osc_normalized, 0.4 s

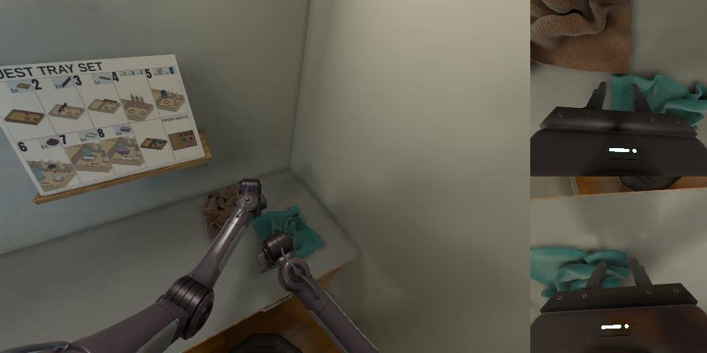R 390 -25 850, 18 4 -98, -45 89 -4, 45. L 585 52 852, 10 0 -99, 41 -91 4, 44. Base. Head 0 43. Camera 138 -1 1515, 73 0 -68, 0 -100 0

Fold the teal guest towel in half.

[0.037, 0.017, -0.143, -0.043, 0.065, -0.013, 0.18, 0.024, -0.015, -0.159, -0.024, 0.038, -0.007, 0.20, 0.000, 0.000, 0.000, 0.000, 0.000]
